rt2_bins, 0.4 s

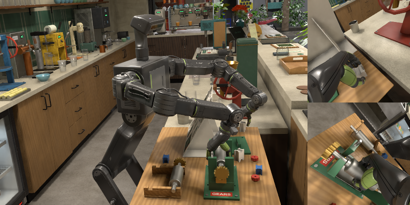R 481 -187 97, 21 16 -96, -90 -35 -26, 35, tips 15 21 124, 20 71 126, 4 72 126, -12 74 122, -28 75 110. L 416 425 43, -1 31 -95, 100 3 -1, 42, tips 15 -18 124, 21 -76 125, 4 -75 125, -13 -76 122, -28 -78 109. Base. Camera 885 -1451 767, -47 84 -28, 88 47 -7

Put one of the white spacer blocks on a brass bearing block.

0 128 128 104 128 128 128 201 128 128 128 128 128 128 128 128 128 128 128 128 128 128 128 128 128 128 128 128 128 143 128 128 128 128 128 128 128 128 128 128 128 128 128 128 128 128 128 128
